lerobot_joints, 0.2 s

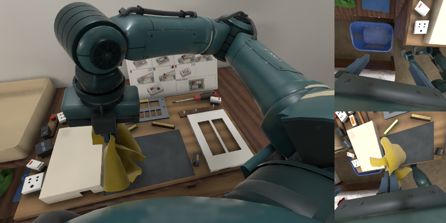R joints 90 30 -73 128 91 -99 118, 332 -58 228, 15 10 -98, -35 -93 -14, 3. L joints 55 63 -44 115 82 -109 15, 398 310 164, -1 -1 -100, -50 -87 1, 110. Torso joints 381. Base. Head -34 46. Camera 97 -45 510, 58 -39 -72, -55 -83 0
{"right_j1.pos": 90.0, "right_j2.pos": 30.4, "right_j3.pos": -73.3, "right_j4.pos": 128.1, "right_j5.pos": 91.2, "right_j6.pos": -98.6, "right_j7.pos": 118.0, "right_grip.pos": 3, "left_j1.pos": 54.8, "left_j2.pos": 62.9, "left_j3.pos": -44.2, "left_j4.pos": 115.4, "left_j5.pos": 82.2, "left_j6.pos": -108.6, "left_j7.pos": 15.0, "left_grip.pos": 100, "t1.pos": 381.1, "forward.pos": 0.0, "left.pos": 0.0, "turn_left.pos": 0.0, "pan.pos": -33.7, "tilt.pos": 45.7}

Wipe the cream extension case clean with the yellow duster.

{"right_j1.pos": 88.5, "right_j2.pos": 42.2, "right_j3.pos": -70.3, "right_j4.pos": 134.9, "right_j5.pos": 95.0, "right_j6.pos": -99.6, "right_j7.pos": 113.4, "right_grip.pos": 0, "left_j1.pos": 54.8, "left_j2.pos": 62.9, "left_j3.pos": -44.2, "left_j4.pos": 115.5, "left_j5.pos": 82.2, "left_j6.pos": -108.7, "left_j7.pos": 15.1, "left_grip.pos": 100, "t1.pos": 381.0, "forward.pos": 0.0, "left.pos": 0.0, "turn_left.pos": 0.0, "pan.pos": -33.6, "tilt.pos": 45.7}
